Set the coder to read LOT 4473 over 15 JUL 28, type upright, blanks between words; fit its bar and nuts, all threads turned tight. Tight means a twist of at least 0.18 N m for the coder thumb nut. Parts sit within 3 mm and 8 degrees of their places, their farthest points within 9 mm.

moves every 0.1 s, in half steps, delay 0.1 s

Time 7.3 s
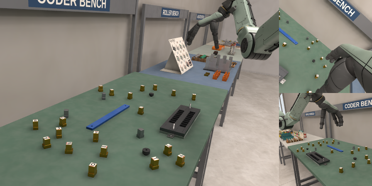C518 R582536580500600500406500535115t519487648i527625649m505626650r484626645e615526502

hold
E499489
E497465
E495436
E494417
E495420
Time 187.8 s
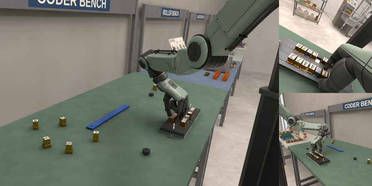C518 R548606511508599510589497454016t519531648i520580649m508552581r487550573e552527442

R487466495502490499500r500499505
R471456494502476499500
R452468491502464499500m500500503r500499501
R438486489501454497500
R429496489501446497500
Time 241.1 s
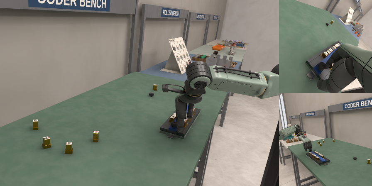C518 R548604478500600500507500600023t520527649i519587650m508552590r487548580e633547467

R476500469i501495499
R462500484
R454500499
R460502518
R472502532i500504501
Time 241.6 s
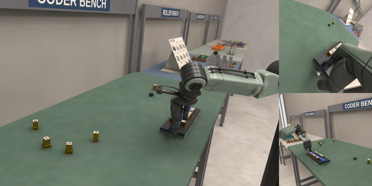C518 R541604473500600501507499600019t520527649i521579649m508552589r487548580e626545464

R493502538i499505502
R510500537i499505502
R525500528i498506501
R537500519
R543502503i498503500
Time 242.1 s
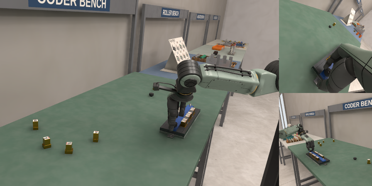C518 R541604481500600500507500600023t520527649i520586651m508552589r487548580e627545467

R537500486
R523500472i499499500
R507502466i500497499
R489502465
R476500471i501496499
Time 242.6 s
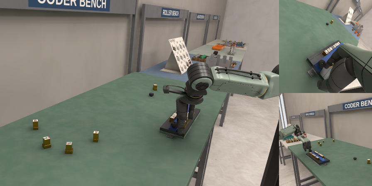C518 R548604476500600501507499600024t520527649i519589651m508552590r487548580e633547467

R464498483i501494499
R452498495i501492499
R451492502i501496500
R470488507i500501501
R489476505i500502501
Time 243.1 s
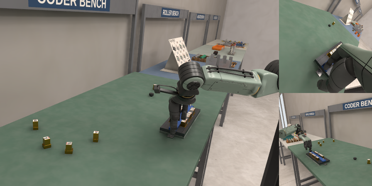C518 R539603473501600501507499600021t520527649i520582650m508552589r487548580e625545464

R501466502i499502500
R504464500
R500468504
R495482533502492499500i500501500
R492496567500484500500
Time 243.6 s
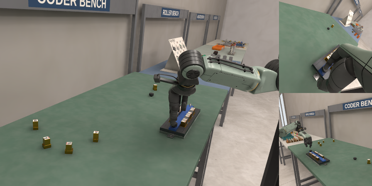C518 R539595474500600500506500600022t520527649i520584650m508552590r487548580e624544464

R493502593500478500500
R493502608500474500500
R490502616501472502500
R489502619501472502500
R488502621503472501500
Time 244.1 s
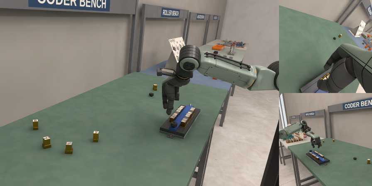C518 R536595502501600500483500599022t520527649i520584650m508552590r487548580e630546472

R488502621503472501500
R489502620501472502500
R490502622501472502500
R488502623503472503500
R486500622503472503500
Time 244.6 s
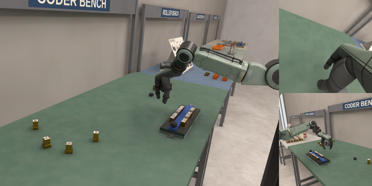C518 R533596536501600500457501590022t520527649i520584650m508552590r487548580e630546480

R488502621501470502500
R488502623501470502500
R488500623501472502500
R488500621501472502500
R489500619502472504500
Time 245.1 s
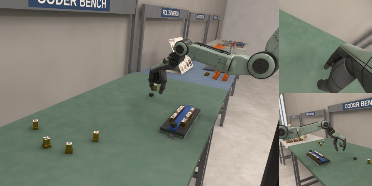C518 R530596569501600500434501575022t520527649i520584650m508552590r487548580e622541495

R489502614502474504500
R491508598503478501500
R492516578503484501500
R495530553501488502500
R496544526
